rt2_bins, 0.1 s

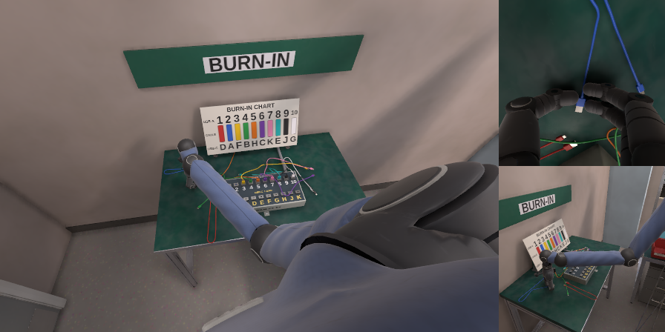R 826 -231 3, 2 -6 -100, 41 -91 6, 7, tips 0 -17 158, 15 11 160, -15 15 160. Base. Head -35 50. Camera 119 -48 953, 52 -37 -77, -57 -82 0

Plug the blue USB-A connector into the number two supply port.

0 128 128 128 128 128 128 242 128 128 128 128 127 128 128 128 128 128 128 128 128 128
